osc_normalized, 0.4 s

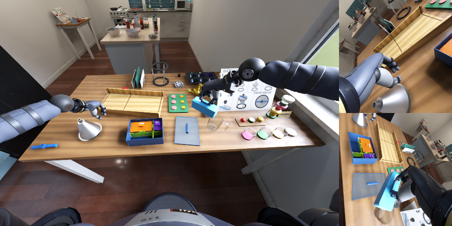R 538 -182 255, 0 0 -100, 66 76 0, 13, tips 15 29 124, 15 68 125, 6 45 63, -10 43 56, -22 42 50. L 559 401 125, 0 0 -100, -99 14 0, 17, tips 15 -31 124, 24 -62 125, 6 -63 125, -10 -40 66, -22 -39 59. Base. Head 0 49. Camera 129 0 637, 66 0 -75, 0 -100 0

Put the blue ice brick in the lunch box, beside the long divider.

[-0.128, 0.583, 0.000, 0.002, 0.001, 0.374, 1.00, 0.000, 0.000, 0.000, 0.000, 0.000, 0.000, 0.000, 0.000, 0.000, 0.000, 0.000, 0.000, 0.000, 0.000, 0.000, 0.000, 0.000, 0.000, 0.000, 0.000, 0.000, 0.64, 0.000, 0.000, 0.000, 0.000, 0.000, 0.000, 0.000, 0.000, 0.000, 0.000, 0.000, 0.000, 0.000, 0.000, 0.000, 0.000, 0.000, 0.000, 0.000, 0.000]
